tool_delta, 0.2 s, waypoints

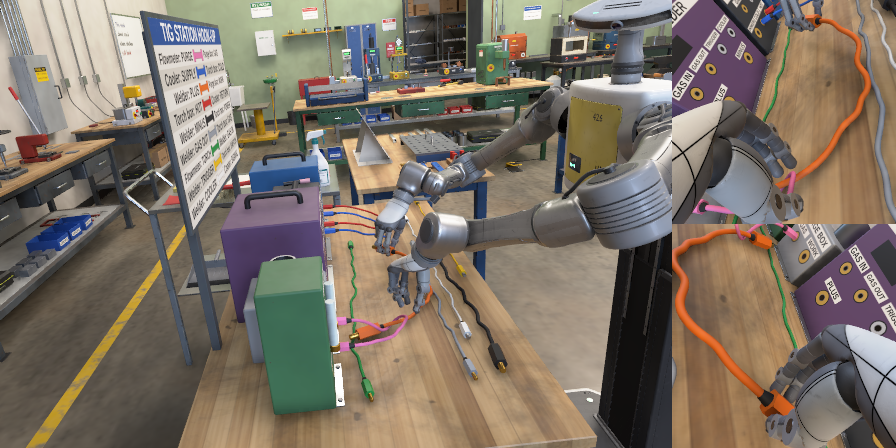R 105 598 1314, -15 98 14, -67 0 -74, 20, tips 16 32 133, 26 68 135, 7 69 135, -11 47 60. L 118 578 957, -6 100 -6, 56 -2 -83, 26, tips 15 -30 134, 26 -72 135, 7 -72 135, -11 -43 71. Base. Camera 650, -3 36 93, 100 9 0

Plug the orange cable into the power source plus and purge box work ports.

R500500500500500500485t496526490i498488496m498489496r500500500 L515483516499493490501t500500500i500499500m500500500r500500500 B500500500
